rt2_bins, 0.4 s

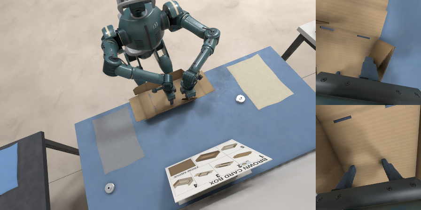R 472 -25 795, 0 0 -100, -100 5 0, 69. L 527 75 835, 0 -1 -100, 100 -4 0, 0. Base. Camera 945 -193 1776, -43 7 -90, 40 91 -11

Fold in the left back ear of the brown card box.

0 128 128 128 128 128 128 94 125 129 128 128 128 128 255 128 128 128
